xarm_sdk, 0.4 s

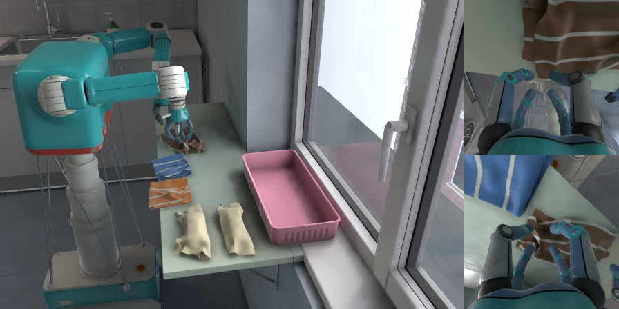R 385 -6 64, 0 0 -100, 14 99 0, 40, tips 0 -27 123, 27 0 124, 0 26 123, -27 0 123. L 330 160 71, -1 0 -100, 83 -55 -1, 34, tips 0 24 123, 24 0 123, 0 -23 123, -23 0 123. Base. Camera 376 -1494 768, 12 88 -47, 99 -14 -1
right.set_servo_cartesian([384.5, -5.5, 64.2, -179.8, 0.2, 171.9])
right.set_gripper_position(266)
right.move_thumb(0.0, -26.5, 123.2)
right.move_index(26.6, 0.0, 123.5)
right.move_middle(0.0, 26.4, 123.2)
right.move_ring(-26.6, 0.0, 123.1)
left.set_servo_cartesian([329.5, 160.3, 71.3, -179.3, 0.4, 56.6])
left.set_gripper_position(228)
left.move_thumb(0.0, 24.0, 123.2)
left.move_index(23.5, 0.0, 123.1)
left.move_middle(0.0, -23.3, 122.9)
left.move_ring(-23.4, 0.0, 122.7)
base.move(0.0, 0.0, 0.0)

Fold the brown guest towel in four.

right.set_servo_cartesian([391.7, -8.0, 50.0, -179.7, 0.1, 171.9])
right.set_gripper_position(279)
right.move_thumb(0.0, -27.5, 123.2)
right.move_index(27.2, 0.0, 123.5)
right.move_middle(0.0, 26.6, 123.2)
right.move_ring(-27.6, 0.0, 123.1)
left.set_gripper_position(231)
left.move_thumb(0.0, 24.3, 123.2)
left.move_index(23.6, 0.0, 122.8)
left.move_middle(0.0, -23.3, 122.7)
left.move_ring(-23.7, 0.0, 122.8)
base.move(-0.2, 0.0, 0.0)
